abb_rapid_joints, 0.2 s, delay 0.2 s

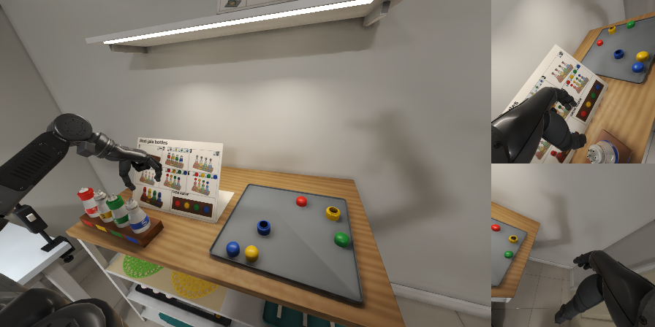R joints 123 35 -60 97 83 -115 58, 447 -157 408, 0 0 -100, 100 0 0, 96, tips 15 -12 123, 21 106 124, 4 106 125, -13 107 122, -28 104 102. L joints 96 115 -66 91 111 -83 -32, 264 626 208, 0 -1 -100, -98 18 0, 58, tips 15 -10 124, 24 -83 125, 6 -83 125, -10 -40 66, -22 -39 59. Torso joints 219. Base. Camera 121 61 512, 65 58 -49, 63 -77 -7
T_ROB_R: MoveAbsJ [122.6,35.2,-59.6,97.1,83.4,-114.8,58.1], vmax, fine, tool0;
T_ROB_R: g_MoveTo 96.0;
T_ROB_R: Set_thumb [15.0,-12.1,123.1];
T_ROB_R: Set_index [21.1,105.7,124.2];
T_ROB_R: Set_middle [4.0,106.3,125.3];
T_ROB_R: Set_ring [-12.5,106.7,121.6];
T_ROB_R: Set_little [-28.1,104.4,102.2];
T_ROB_L: MoveAbsJ [95.9,115.0,-66.0,90.7,110.9,-82.6,-31.6], vmax, fine, tool0;
T_ROB_L: g_MoveTo 58.4;
T_ROB_L: Set_thumb [15.1,-10.0,124.5];
T_ROB_L: Set_index [23.6,-83.3,125.4];
T_ROB_L: Set_middle [6.2,-83.4,125.0];
T_ROB_L: Set_ring [-10.0,-40.0,66.0];
T_ROB_L: Set_little [-21.6,-39.3,59.3];
Set_torso [219.3];
Set_base [0.0,0.0,0.0];

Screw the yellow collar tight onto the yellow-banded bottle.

T_ROB_R: Set_thumb [14.9,-12.0,123.1];
T_ROB_L: MoveAbsJ [92.2,109.4,-64.3,105.1,104.2,-73.9,-10.3], vmax, fine, tool0;
T_ROB_L: g_MoveTo 58.7;
T_ROB_L: Set_thumb [15.2,-9.7,124.5];
T_ROB_L: Set_index [23.6,-83.2,125.4];
T_ROB_L: Set_middle [6.2,-83.6,125.0];
T_ROB_L: Set_ring [-10.0,-39.9,66.1];
T_ROB_L: Set_little [-21.4,-39.3,59.3];
Set_base [0.1,0.0,0.0];
